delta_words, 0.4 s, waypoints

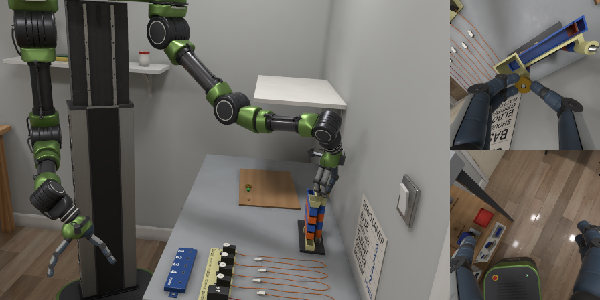R -380 747 1024, 21 87 -45, -90 0 -43, 126, tips 0 -88 137, 12 87 139, -12 87 139. L 360 554 1227, -6 100 -6, 69 9 72, 17, tips 0 17 144, 12 -17 146, -12 -17 146. Base. Camera 1556, 2 33 94, 100 -5 0

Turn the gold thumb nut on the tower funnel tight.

R right 0t500500500i500500500m500500499 L right 1 up 1 near 2 cw 50 tipright 1 close 15t500484493i500513495m500512496 B500500500
